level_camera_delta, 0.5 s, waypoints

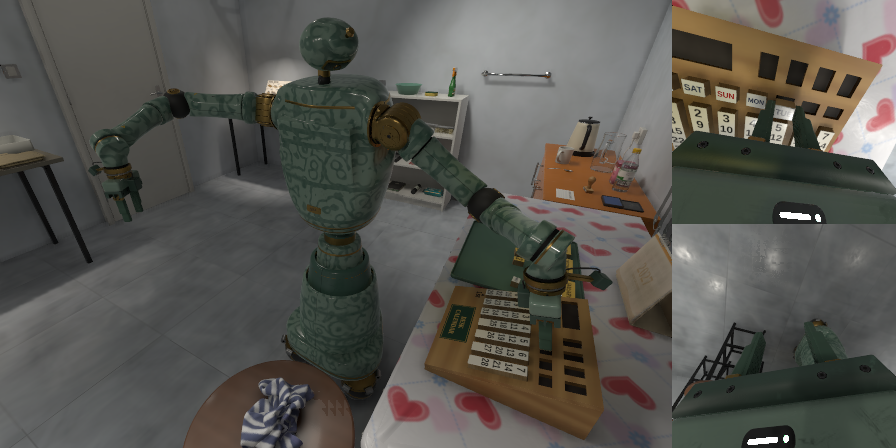R -631 445 890, 0 100 0, -1 0 100, 55. L 418 513 457, 23 96 -14, -50 0 -86, 26. Base. Camera 1369, 0 48 88, 100 1 0

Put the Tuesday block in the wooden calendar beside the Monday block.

R500500500500499500500 L501504499500500500490 B500500499
